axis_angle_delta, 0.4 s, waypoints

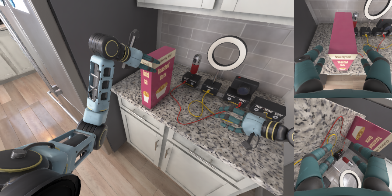R 562 -112 138, 44 76 -48, -21 61 77, 49, tips 19 -33 131, 19 33 131, -19 33 131, -19 -33 131. L 588 263 291, 80 -21 -56, -25 -97 0, 96, tips 18 56 131, 19 -56 131, -19 -56 131, -19 56 131. Base. Camera 129 36 554, 66 32 -68, 43 -90 0

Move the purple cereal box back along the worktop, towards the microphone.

right position: 0.0 0.0 0.0; thumb: 0.0 0.0 0.0; index: 0.0 0.0 0.0; middle: 0.0 0.0 0.0; ring: 0.0 0.0 0.0
left position: -4.6 1.2 3.1; rotation: 0.18 0.97 -0.16 0.2; gripper: 9.6; index: 0.0 0.0 0.0; middle: 0.0 0.0 0.0; ring: 0.0 0.0 0.0
base: 0.0 0.0 0.0
